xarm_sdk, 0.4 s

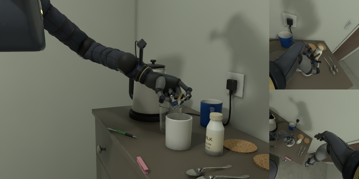R 385 -214 1461, 0 0 -100, 100 0 0, 96, tips 15 -12 123, 21 106 124, 4 106 125, -13 107 122, -28 104 102. L 496 -122 1092, 0 -81 -59, -100 0 0, 24, tips 16 -20 107, 17 -73 108, 6 -44 64, -10 -42 57, -22 -41 52. Camera 107 -774 1277, 35 92 -19, 93 -35 0
right.set_servo_cartesian([385.0, -214.2, 1461.2, -180.0, 0.0, 90.1])
right.set_gripper_position(850)
right.move_thumb(14.9, -12.0, 123.1)
right.move_index(21.1, 105.6, 124.2)
right.move_middle(3.9, 106.3, 125.3)
right.move_ring(-12.6, 106.7, 121.6)
right.move_little(-28.2, 104.4, 102.2)
left.set_servo_cartesian([496.2, -121.7, 1091.7, 180.0, -53.7, -89.7])
left.set_gripper_position(214)
left.move_thumb(15.9, -19.7, 106.6)
left.move_index(16.6, -73.2, 107.7)
left.move_middle(6.2, -44.5, 64.1)
left.move_ring(-9.8, -41.8, 57.5)
left.move_little(-21.7, -40.9, 52.1)

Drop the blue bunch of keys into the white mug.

right.set_servo_cartesian([384.9, -214.5, 1461.0, -180.0, 0.0, 90.1])
left.set_servo_cartesian([502.2, -121.8, 1084.0, 180.1, -54.9, -89.5])
left.set_gripper_position(187)
left.move_thumb(14.8, -21.2, 105.5)
left.move_index(16.7, -70.2, 106.7)
left.move_middle(6.2, -44.5, 66.1)
left.move_ring(-9.8, -41.8, 59.0)
left.move_little(-20.7, -40.9, 53.6)
